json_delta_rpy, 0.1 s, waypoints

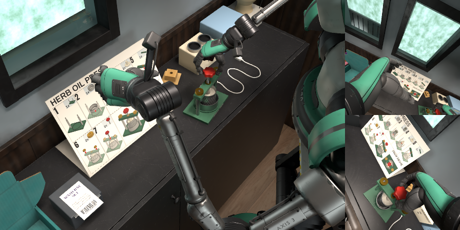R 343 -375 182, 0 -1 -100, 100 0 0, 44, tips 15 18 124, 24 77 126, 6 77 125, -10 40 66, -22 39 59. L 494 65 545, 1 -84 -55, -100 -5 6, 96, tips 15 12 123, 21 -106 124, 4 -106 125, -13 -107 122, -28 -104 102. Base. Camera 275 698 1150, 12 -65 -75, -98 -19 0

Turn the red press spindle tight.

{"right": {"position": {"x": 1.2, "y": -1.1, "z": 0.1}, "rotation": {"roll": 0.3, "pitch": -0.6, "yaw": 18.7}, "grip": 0.41, "thumb": {"thumb_x": 0.1, "thumb_y": -0.3, "thumb_z": 0.1}, "index": {"index_x": -0.2, "index_y": -2.9, "index_z": 0.0}, "middle": {"middle_x": 0.0, "middle_y": -3.7, "middle_z": 0.0}, "ring": {"ring_x": 0.1, "ring_y": -0.1, "ring_z": 0.2}, "little": {"little_x": 0.3, "little_y": 0.1, "little_z": -0.5}}, "left": {"position": {"x": 0.4, "y": 0.0, "z": -0.5}, "rotation": {"roll": 0.1, "pitch": 0.0, "yaw": 0.1}}, "base": {"forward": -0.1, "left": 0.0, "turn_left": 0.0}}
